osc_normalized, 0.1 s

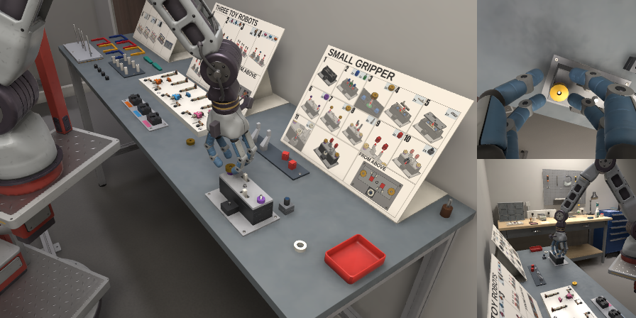R 696 223 86, 2 11 -99, 98 -21 0, 31, tips 19 -23 146, 18 24 146, -18 22 146, -18 -23 146. Camera 1029 -471 619, -34 75 -56, 91 41 0

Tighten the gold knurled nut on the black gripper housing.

[-0.010, 0.004, 0.003, 0.016, 0.001, 0.305, 0.51, 0.000, 0.000, 0.000, 0.000, 0.000, 0.000, 0.000, 0.000, 0.000, 0.000, 0.000, 0.000]
